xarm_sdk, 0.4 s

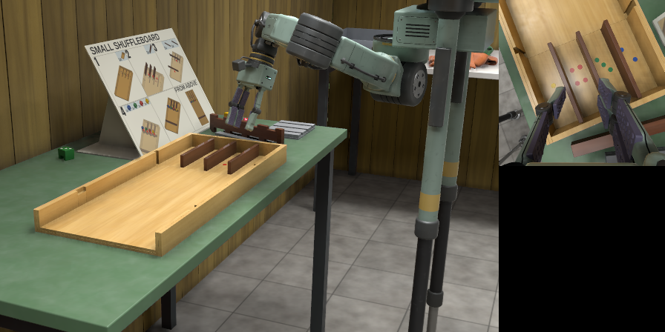R 584 121 111, 15 37 -92, 93 -37 0, 47. Base. Camera -140 1724 543, 38 -87 -30, -91 -41 1
arm.set_servo_cartesian([584.4, 120.8, 111.1, -179.8, -23.6, 68.0])
arm.set_gripper_position(330)
base.move(0.0, 0.0, 0.0)

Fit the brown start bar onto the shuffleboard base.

arm.set_servo_cartesian([600.2, 93.0, 128.1, -180.2, -23.1, 51.2])
arm.set_gripper_position(329)
